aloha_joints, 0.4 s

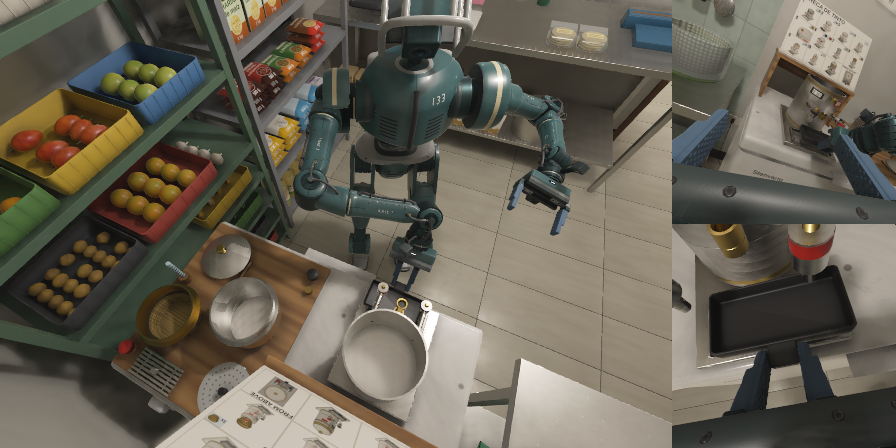R joints 84 12 -97 95 47 -96 -71, 526 -36 66, 57 -27 -78, -41 -91 1, 29. L joints -42 53 37 139 -88 19 -12, 404 287 207, 86 -51 -7, -48 -84 25, 110. Torso joints 379. Base. Camera 831 -164 863, -53 -6 -84, -3 100 -6
[-0.730, 0.931, 0.652, 2.421, -1.539, 0.331, -0.209, 1.00, 1.467, 0.208, -1.690, 1.655, 0.819, -1.671, -1.248, 0.26, 0.379, 0.000, 0.000, 0.000]

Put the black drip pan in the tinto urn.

[-0.730, 0.930, 0.652, 2.421, -1.536, 0.331, -0.212, 1.00, 1.453, 0.166, -1.699, 1.590, 0.800, -1.643, -1.260, 0.14, 0.379, 0.000, 0.000, 0.000]
